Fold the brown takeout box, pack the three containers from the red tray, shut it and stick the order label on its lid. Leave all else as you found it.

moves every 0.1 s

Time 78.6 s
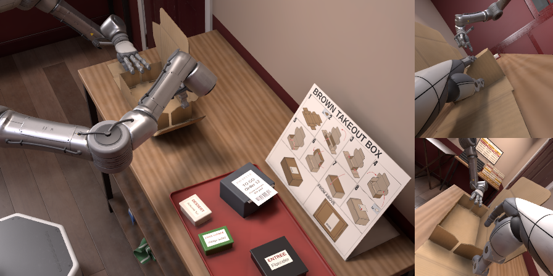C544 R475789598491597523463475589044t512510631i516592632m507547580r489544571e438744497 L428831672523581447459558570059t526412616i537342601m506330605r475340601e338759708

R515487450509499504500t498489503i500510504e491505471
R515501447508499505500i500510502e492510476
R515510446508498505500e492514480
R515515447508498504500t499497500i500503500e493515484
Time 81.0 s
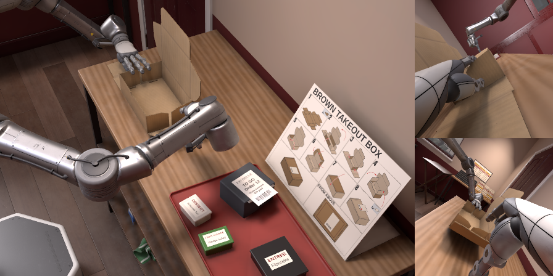C544 R485791563481589542464454581073t509490633i516611635m507547580r489544571e432750480 L428831672523581447459558571059t526412616i537342600m506330605r474342602e338759708

R502521499 Lr497506507
R503535499t500513503i500489503m500500498r500500498 Lr497505506
R502533500t500502500i500499500m500500501r501500500
R499522502501500500500t500502499i500498499m500500501r500500501 Li501505505
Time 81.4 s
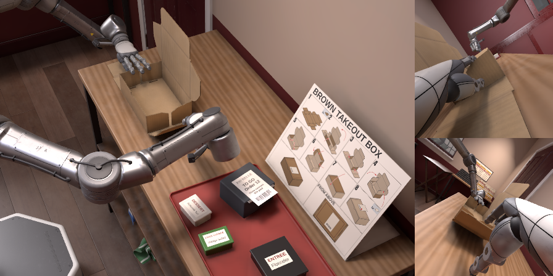C544 R486800563481589542464454581062t510498635i516604637m507547579r489544570e432756483 L428831672523582447459558571059t526412616i537342600m506330605r475341601e338759708

R497515503i500503498r500500501e503506508
R495512506501500500500t500502499i500501498e502506507 Li501504505
R491506517502500501500t501504500i500499498e501506507
R485501528502500501500t501505500i500496498
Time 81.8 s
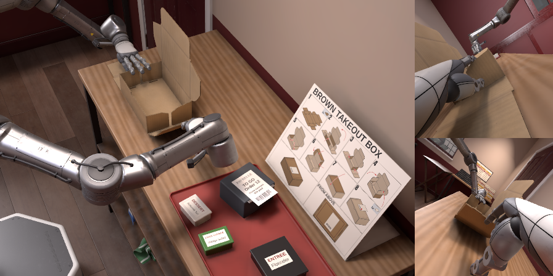C544 R484807566480588544464452580059t510499634i516601636m507547580r489544571e432759484 L428832672522582447459557571059t526412616i537342600m506330605r475340600e338759708

R483495534503500501500t501505500i500499499 Li501504505
R482492534503500501500t501505500i500497500
R483489533504500502500t500506501i500493501m500500499
R483487532504500502500t501514500i501483500m500500497r500500497e503501509 Lr497507508
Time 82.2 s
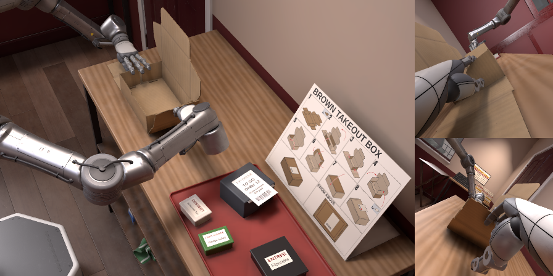C544 R477804580478586547465448578050t511506634i516596636m507547580r489544571e433761486 L428832672522582447459557571059t526412616i537342600m506330605r475340600e338759708

R483489533504500501500t501527498i502472498m500500496e503502510
R482493533504500501500t502528496i502473496r500500497e503504511
R482498534504500502500t499492500i499513500m500500503r500500502e503510515
R483501534504500502500t498490501i498517501m500500502r500500503e502511516
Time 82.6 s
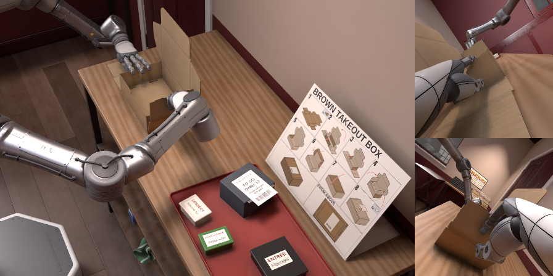C544 R470801593477582551466443575014t515529633i518571634m507547577r489544569e434762490 L428832672522582447459557571059t526412616i537342601m506330605r475340600e338759708

R483507533505500502500t498486501i498522501m500500502e501514517
R484513530504500502500t500499500i499508500m500500501
R486516524499500500500t500497500i499509500 Li502504504
R489516519494500497500t500501500i499503500 Lr497507509
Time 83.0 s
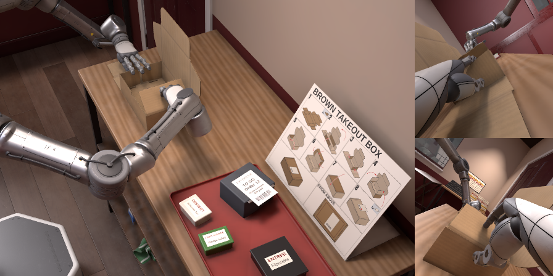C544 R464805605475580554467440573036t513517634i516591635m507547580r489544571e434767496 L428832672522582447459557571059t526412616i537343601m506330605r475340600e338759708

R493513512490500494500i499500500 Lr497508510
R497510507487501493500i501500500 Li502502503r497509511
R499506503486501493500t500503500i501495500
R499505502487500494500t500502500i501492500e507477509
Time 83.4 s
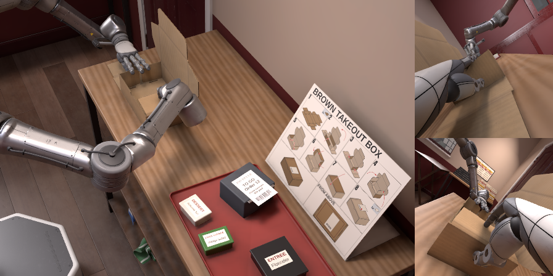C544 R463810609482589541463455582035t513518634i516592635m507547580r489544571e436762498 L428831672523581447459558571060t526412616i537342600m506330605r477341602e338759708

R500505501488500494500t500501500i500489500
R500504500489500494500t500502500i500487500 Lr495508509
R500503500489500495500t500497500i501499500 L498506499501499504500r494508508
R500503500490500496500t500505500i501497500m500500499r500500499 L498504498
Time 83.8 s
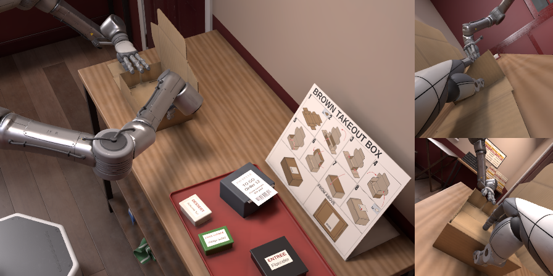C544 R463812608489596526460472587031t513518634i516583635m507547580r489544571e438754501 L428831672523581446459558570059t526412616i537342600m506330605r477341602e338759708

R500503501491500496500t500508499i501496500m500500498r500500498 L497504499501499505500
R500504500492500496500t500507499i501493499m500500497 L497504499r493506506
R501504499491500496500t500504499r500500498 L497504499501500505500i500503503r493505504
R501504498490500495500t500502500 L498503498501500505500i500502502
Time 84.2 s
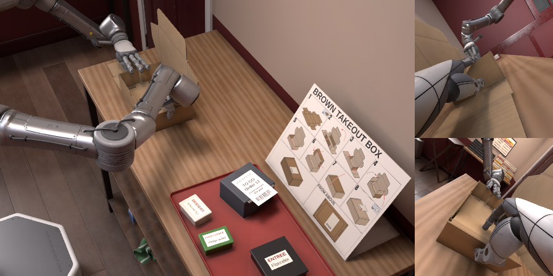C544 R464813608494599514459485590026t514523633i516583635m507547577r489544569e440749505 L427830672522581446458558570058t526412616i538344603m506330605r475343604e337758708

R501503498489500495500t499501500i500493500 Lr495504503
R502503498490500495500t499501500i500494500 Lr495503502
R502503497490500495500t499501500 Li499499499r495502502
R502504497490500495500t499501500e502488514 Lr495502501
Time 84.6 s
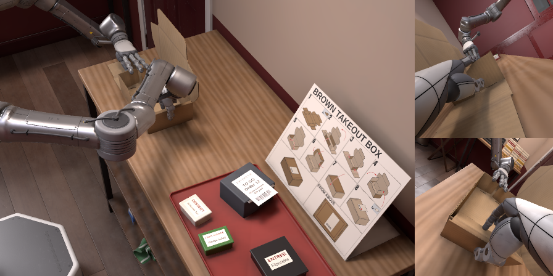C544 R464815607500600500459500591024t514525633i516583635m507547577r489544568e441745509 L427830672521582446458557570058t526412616i538344603m506330605r474342604e337758708

R501502498t499501500 Li499499499r496502501
Rt500504499i501493499 Lr498502501
Rt500504499i501493499 Li499499500r498502501
R500500499t500504500 L500499499500500500500r499502500
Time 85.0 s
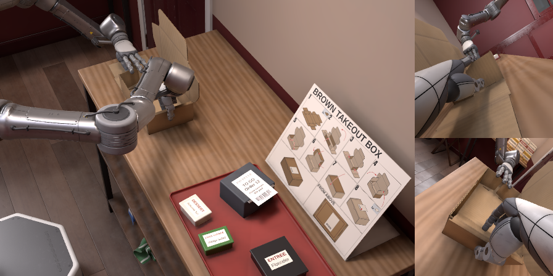C544 R465815606503600494459506591020t515528633i517580635m507547577r489544568e441742511 L427830672520582446457557570059t526412616i537342600m506330605r473342602e337758708

Rt499502500 Li499500500r499501500
R499499499t499503500i500494500 Lr500499497
Rt500503500 Lr501497495
Rt500504500 Lr501496493
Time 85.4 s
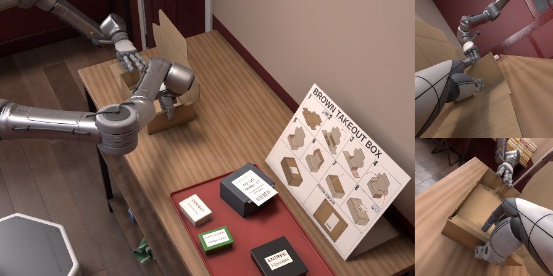C544 R465815606503600494459506591018t515528633i516578635m507547577r489544568e441742510 L427830672521581446458558570059t526412616i536343602m506330605r473343604e337758708

R500500499499500499500t500505499i501493499 L498501498501500502500i500499498r501495492
R500501497495500498500t500505499i501492499 L497503497502499503500r501495491
R500502496493500497500t500506499i501491499m500500499r500500499 L496504496502499503500i501499498r500495491
Rt500505499i501490498 Li501499497r500496492
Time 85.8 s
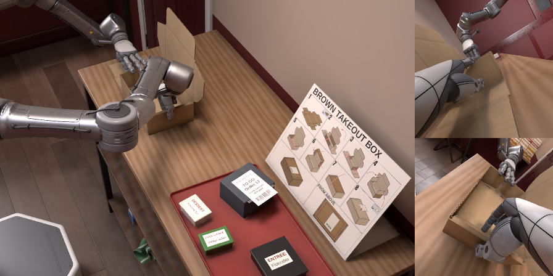C544 R465815606504599490459511591015t515531633i517577635m507547577r489544568e441741512 L427830672519582446456556570059t526412616i536342600m506330605r474339599e337757708

R500500498501500500500t500504499 Li502500498r500497493
R501500497508500504500t500505499i501490498 L498502498502500501500r500497493
R501499495514500507500t500507498m500500499r500501499 Li502500498r500498494
R502500494517500508500t500508498i501491498 Li502500498r500498495
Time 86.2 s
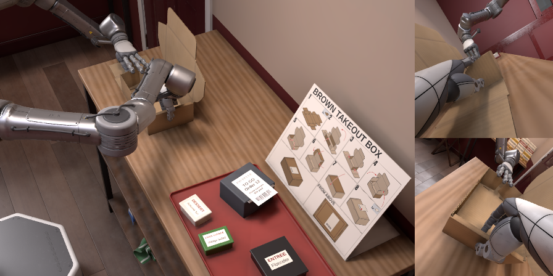C544 R465816605501600498459502591010t516534633i517572635m507547576r489544567e441744508 L426831672518583447454555570060t526412616i536341598m506330605r475336595e337756708

R501500494518500508500t500508498i501490498 Li503500497r500498495
R501501495518500508500t500509498i501489497 Li503499497r500499496
R501501495518500509500t500509498i501488497r500500499e494528489 Li503499497r500499496
R501501496518500509500t500511497i501487496m500500499e493527491 Li502499496r500499496
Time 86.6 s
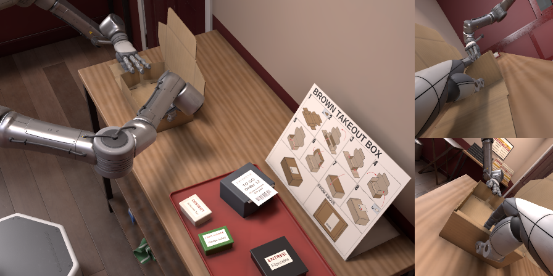C544 R466815604490597522460475588005t516537632i517568634m507547575r489545566e438754500 L426831672518583447454555570060t526412616i537340597m506330605r475336594e337756708

R501502496518500509500t499511497i501487496 Li502499496r500499496
R500502497518500508500t500512497i502487496r500500499 Li502499496r499499497
R500501497516500507500t500512496i502487496
Rt499513496i502486495m500500499 Lr499500497
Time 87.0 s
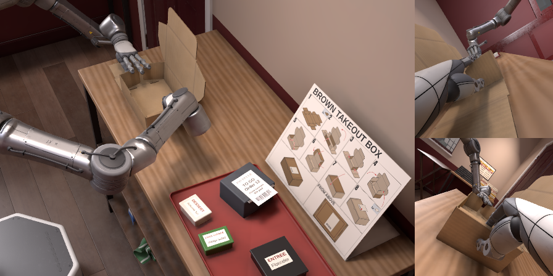C544 R466816603480587544464451579000t517541631i518566634m507547574r489545565e435765497 L426831671518583447455555570061t526412616i538339596m506330605r475336594e337756708

R498499501500500501500t499513496i502483494 Li501499497r499500497
R497498504490500496500t499513496i503481493r500500499 Li501499496r499500498
R496497505483500492500t499515495i503481493 Li501499496r499500498
R496497506480500490500t499516494i503481493m500501499e511464514 Lr499500498
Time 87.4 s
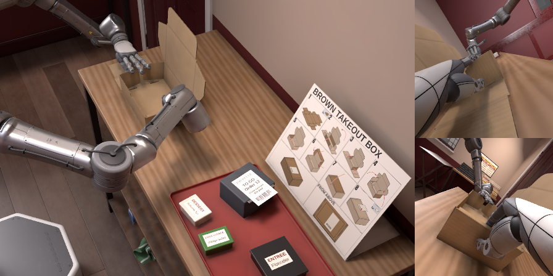C544 R466816604484592535462461584000t517541632i518564634m507547573r489545564e436760498 L426831671518583447455555570061t526412616i538339596m506330605r475336595e337756708

R497497505482500491500t500518492i503481492r500501499 Li500499496r499500498
R498498503489500495500t500522491i503480491 Li500499497r499500498
Rt501523490i503479491m500500499 Li500499497r499500498
Rt501525489i503479491 Li500499497r499500498
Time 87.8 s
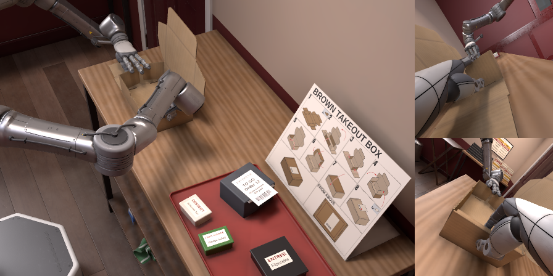C544 R466815604491598519460479589000t517540632i518562633m507548572r489545564e439752501 L426831672519583447455555570061t526412616i538339595m506330605r475336595e337757708

Rt501526489i503478491r500500499 Li500499497r499500498
Rt501527488i503477490m500500499 Li500499497r499500498
Rt501528487i501475488 Li500499497r499500498
R497498500t502529487i500475488 Li500499497r498500498
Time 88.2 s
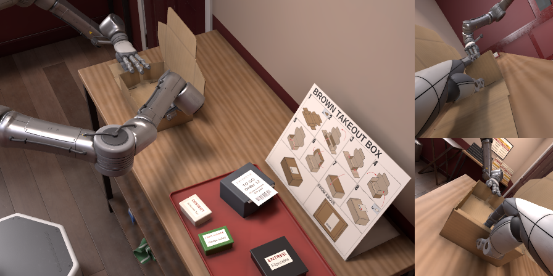C544 R466815604491598519460479589000t517541632i520561634m507548570r489546563e439751501 L426831672519583447455555570061t526412616i538339595m506330605r475336595e337757709

R497497500t502530486i503474487r500500499 Li500499497r498500498
R497498500t502531485i504473487m500500499 Li500499497r498500498
Rt503532484i505472486 Li500499497r499500498
Rt503533483i505471485r500501499 Li500499497r499500498
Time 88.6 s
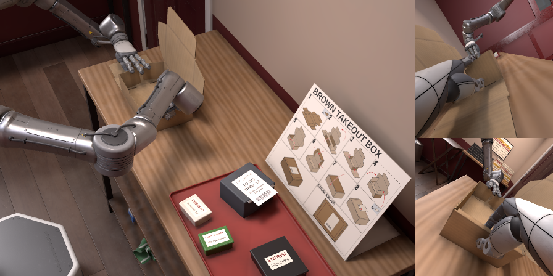C544 R465815604491598519459479589000t517541633i519560634m507548570r489545562e439751501 L426831672519583447455555570061t526412616i537339595m506330605r475337595e337757709

Rt503534482i505471484m500501499 Li500499497r499500498
R499501500t503535481i506470483 Li501499497r499500498
R499507500t503536481i506469483 Li501499497r499500498
R499512500t503536480i506469482m500500499 Li501499497r499500498
R499516500t503535481 Li501499497r499500498
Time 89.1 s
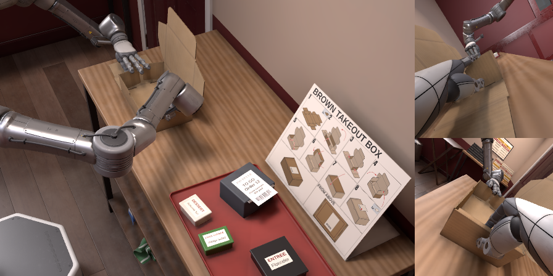C544 R465816604491598520460479589000t517542632i518561634m507549568r489546561e438752501 L426831671519583447455555570061t526412616i537339596m506330605r474337596e337757708

R499519500t504534482i506467481 Li501499497r499500498
Rt504533483r499500499 Lr500499497
R499518501t504533483 Li501499496r500499497
Rt504533483 Li501499496r500499497
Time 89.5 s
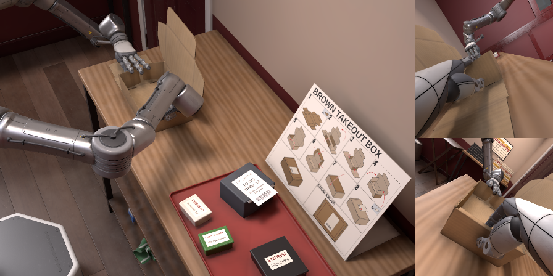C544 R465816604492598520459478589000t518543632i518561634m507549568r489546560e438753502 L426831671519583447455555570061t526412616i537339596m506330605r474337596e337757708

Rt504533483 Li501499496r500499497
Rt504532483 Li501499496r500499496
Rt504532483 Li501499496r500499496
Rt504532483 Lr500499496
Rt504533483 L500503500r500499496
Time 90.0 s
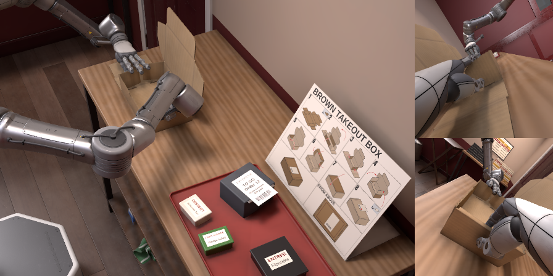C544 R465816604492598520459478589000t518543631i518561634m507549568r488546560e438753502 L426831671519583447455555570061t526412616i538339595m506330605r475337596e338757708

Rt504533483 L501504498r500499496
Rt504533483 L503504495r500499496
Rt504533483 L504503492i500500497r500499496
Rt504533483 L505503490i500500498r499499497
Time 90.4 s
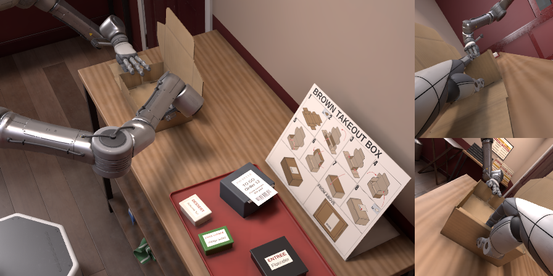C544 R465816604492598520459478589000t518543631i518561634m507549568r488546560e438753502 L427831670519583447455555570062t526412616i538338593m506330605r476336594e338758708

Rt504533483 L505498491i500501500r499501499
Rt504533483 L503488496i500503505r500503505
Rt504533483 L500478502i499504507r500504507
Rt504532483 L497468508i499503506r500503507
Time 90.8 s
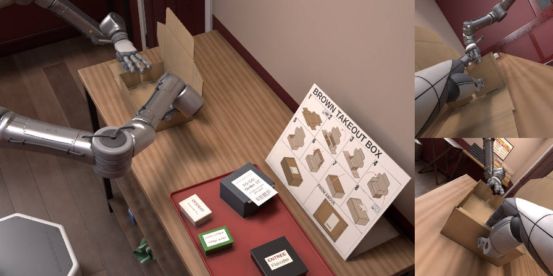C544 R465816604492598520459478589000t518543631i518561634m507549568r488546560e438753502 L427826668518583448455554571060t526412616i537341598m506330605r475339598e338755708

Rt504532483 L493462515
Rt504533483 L489463525
Rt504533483 L488473527
Rt504533483 L493487517
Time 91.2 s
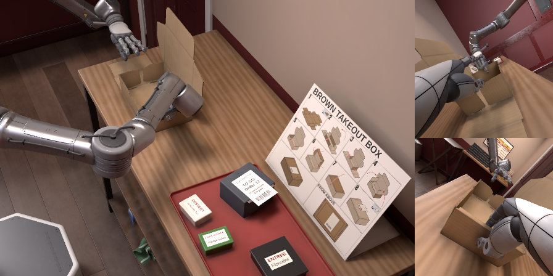C544 R465816604492598520459478589000t518543631i518561634m507549568r488546560e438753502 L423812677519583448455554571059t526412616i537342600m506330605r475340601e332745713

Rt504533483 L498496506
Rt504533483
Rt504533483
Rt504532483 Lt500501501i500501502
Rt504533483 Lt497515510i495508511m499516516r501505506
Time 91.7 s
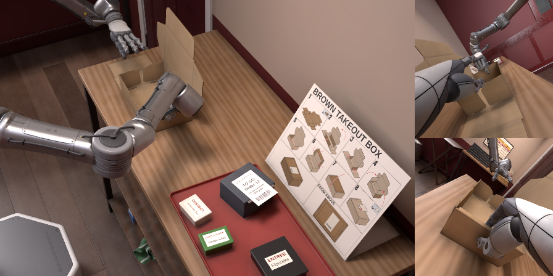C544 R465816604492598520459478589000t518543631i518561634m507549568r488546560e438753502 L423812677518583448455554571060t526412616i537342600m506330605r475340601e331744713

Rt504533483 Lt490548520i487519520m498566531r504539527
Rt504533483 Lt486576518i484536528m499608505r510591519
Rt504533483 Lt486579507i487536523m501597461r513606474
Rt504533483 Li492526513m503553447r510572447
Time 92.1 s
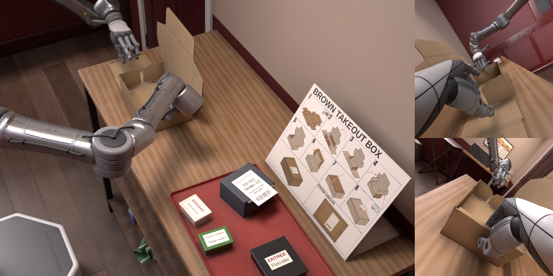C544 R465816604492598520459478589000t518543631i518561634m507549568r488546560e438753502 L423812677518583448455554571057t515470638i522369626m504423628r483410628e331744713

Rt504533483 Lt496527495
Rt504533483
Rt504533483 Lm500501496r500500494
Rt504533483 L501501507503500501500t501497500i500501500r499499495
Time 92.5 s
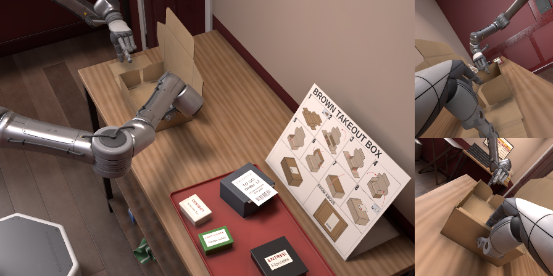C544 R465816604492598520459478589000t518543631i518561634m507549568r488546560e438753502 L423812677518583448455554571071t509510633i517392635m507453582r490458575e331744713

Rt504533483 L501502524510500502500t501492501i499504500e506486498
Rt504533483 L500503538517499503500t502490501i500506500
Rt504533483 L500506542520499503500t502490500i500505499
Rt504533483 L500510536517499503500t502490499
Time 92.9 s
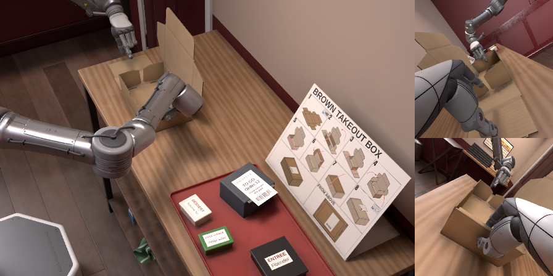C544 R465816604492598520459478589000t518543631i518561634m507549568r488546560e438753502 L423814691516592465453538579055t510499634i516401638m507453580r489457571e332738713

Rt504533483 L501516520510500502500t502490496i500501498
Rt504533483 L502518507504500501500t502490493i500503499
Rt504533483 L501513500t503490491i500507496
Rt504533483 L501504500t501496495i500509492
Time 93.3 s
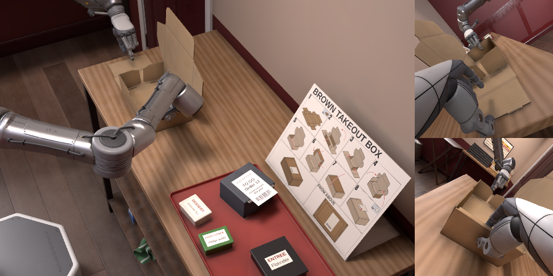C544 R465816604492598520459478589000t518543631i518561634m507549568r488546560e438753502 L423819696514595474452530582041t513487629i516404636m507453580r489457571e334739712

Rt504533483 Lt501497496i500510490
Rt504533483 Lt501498497i500504495
Rt504533483 L501501500i500504495
Rt504533483 Lt499496502i500505500m500500499r500500499
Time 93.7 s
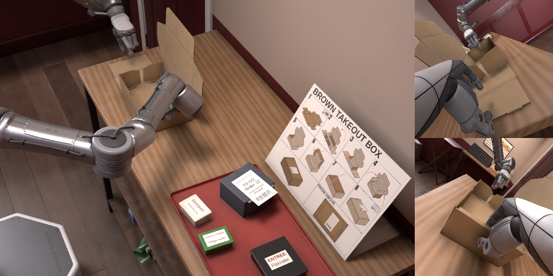C544 R465816604492598520459478589000t518543631i518561634m507549568r488546560e438753502 L423820696515595474452530582030t514481622i517416626m507453580r489457571e334739712

Rt504533483 Lt500486501i502516497m500500497r500500497
Rt504533483 L501502500t500501500i500500499m500500501r501500500
Rt504533483 L501511500t500497498i500502497m500500501
Rt504533483 L501519501t499507498i499491499m500500502r500500502
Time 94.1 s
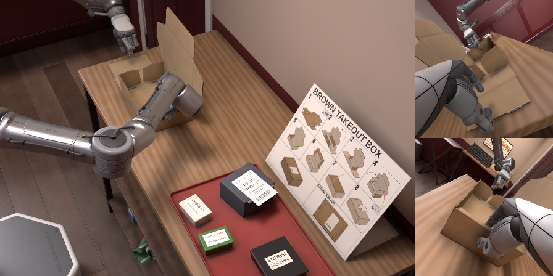C544 R465816604492598520459478589000t518543631i518561634m507549568r488546560e438753502 L423821696515595474452530582023t515477623i517422623m507453580r490457571e335740712

Rt504532483 L502521500i499495500
Rt504533483 L504515499
Rt504533483 L504509497
Rt504533483 L504504496
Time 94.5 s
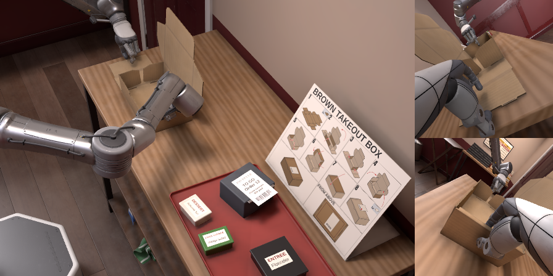C544 R465816604492598520459478589000t518543631i518561634m507549568r488546560e438753502 L424827696514595474452530582029t515481622i516417623m507453580r489457572e337745710

Rt504533483 L505501492
Rt504533483 L506501490
Rt504533483
Rt504533483 L503502496
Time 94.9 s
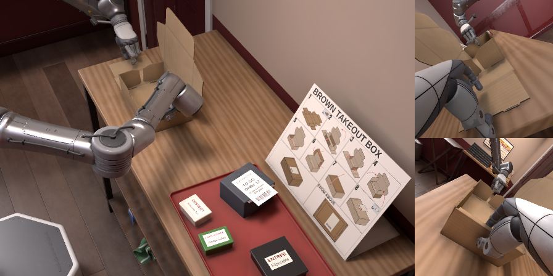C544 R465816604492598520459479589000t518543631i518561634m507549568r488546560e438753502 L425827693515596474452530582034t514486622i516417623m507453580r489457572e337745710

Rt504533483 L502501497t501494501
Rt504533483 L502499497t501493501
Rt504533483 L502497497t501491500
Rt504533483 L503494497t502490500
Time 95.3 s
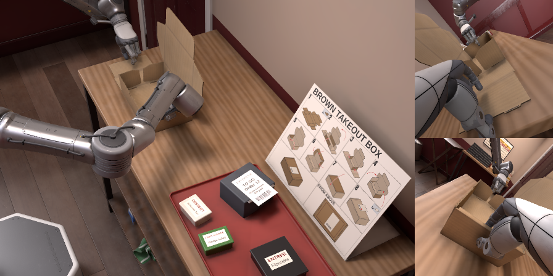C544 R465816604492598520459479589000t518543631i518561634m507549568r488546560e438753502 L425826693514596474452529582036t513487623i516417623m507453580r489457572e337744710

Rt504533483 L503490497t502488499
Rt504533483 L504486495t502487499
Rt504533483 L505483493t502486498
Rt504533483 L506482490t503485497
